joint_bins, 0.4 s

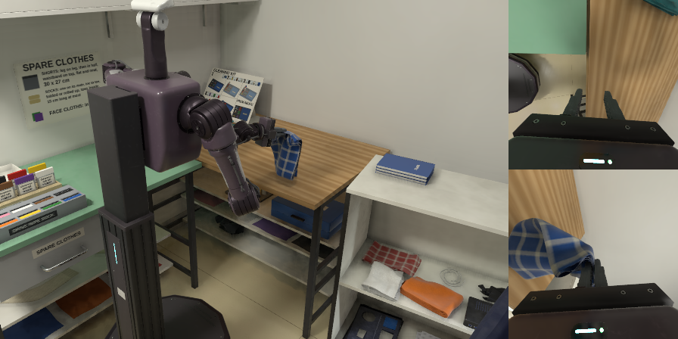R joints 14 15 -51 118 71 -40 -106, 564 -119 1052, 96 -17 -21, 21 -3 98, 5. L joints 88 69 -92 130 -75 -25 58, 447 243 970, 42 0 -91, 91 0 42, 41. Torso joints 749. Base. Camera -735 -1106 1661, 68 59 -43, 67 -75 2

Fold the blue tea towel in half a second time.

145 116 137 97 112 124 144 10 128 128 128 128 128 128 128 94 128 128 128 128
